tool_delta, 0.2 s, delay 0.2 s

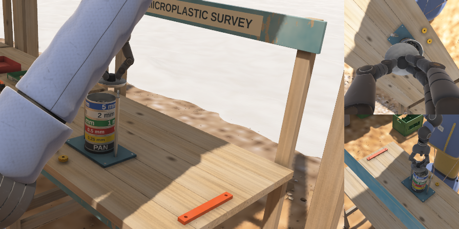R -168 367 1297, 0 100 0, -100 0 -1, 19, tips 0 -21 176, 15 19 178, -15 21 178. Base. Camera 652, 3 36 93, 100 -9 0

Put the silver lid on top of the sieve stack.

R506530532499500500486t500511496i500493498m500490497 B500500500
